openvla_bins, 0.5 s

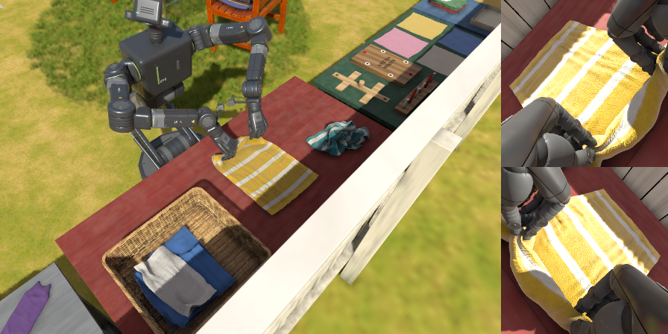R -104 -62 1461, -16 49 86, 90 43 -8, 3, tips 16 34 125, 22 52 126, 1 52 125, -13 47 122, -28 49 110. L 6 -143 1527, -16 49 86, -42 -82 39, 0, tips 15 -41 124, 22 -54 127, 4 -43 122, -12 -47 122, -28 -49 110. Base. Camera 1951, 2 -61 -79

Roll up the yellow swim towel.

129 128 127 132 124 131 0 128 128 128 128 128 128 128 128 128 128 128 128 128 128 128 129 128 127 131 125 130 0 128 128 128 128 128 128 128 128 128 128 128 128 128 128 128 128 128 128
